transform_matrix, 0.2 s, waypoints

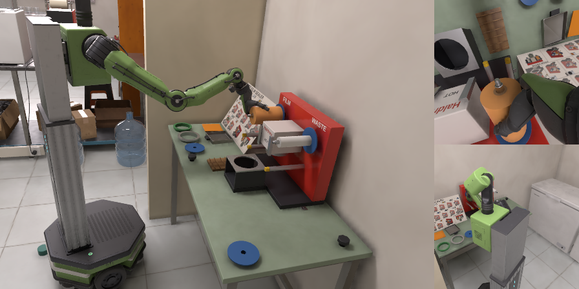R 677 -489 266, 48 -82 -31, 15 43 -89, 74, tips 15 5 125, 21 95 126, 4 93 126, -12 90 122. Base. Camera -282 -1484 775, 52 73 -44, 83 -55 8
matrix: -0.863 0.153 0.481 0.677 -0.382 0.426 -0.820 -0.489 -0.330 -0.892 -0.309 0.266; gripper: 0.074; thumb: 0.015 0.005 0.125; index: 0.021 0.095 0.126; middle: 0.004 0.093 0.126; ring: -0.012 0.090 0.122
base: 0.000 0.000 0.000

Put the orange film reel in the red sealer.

matrix: -0.861 0.163 0.482 0.677 -0.381 0.420 -0.823 -0.489 -0.337 -0.893 -0.300 0.268; gripper: 0.060; thumb: 0.014 0.032 0.123; index: 0.021 0.088 0.127; middle: 0.004 0.079 0.125; ring: -0.012 0.087 0.121
base: 0.000 0.000 0.001
